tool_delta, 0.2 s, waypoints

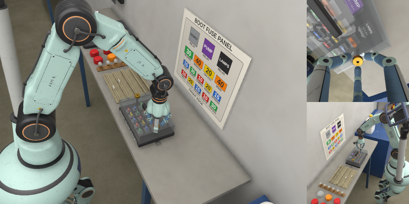R 69 778 680, 1 100 0, 81 -1 -59, 36, tips 0 -26 147, 23 13 146, -23 13 147. Base. Camera 1753, 5 69 72, 100 -7 0

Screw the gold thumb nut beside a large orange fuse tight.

R500500500501500443501t500500500i500500500m500500500 B500500500
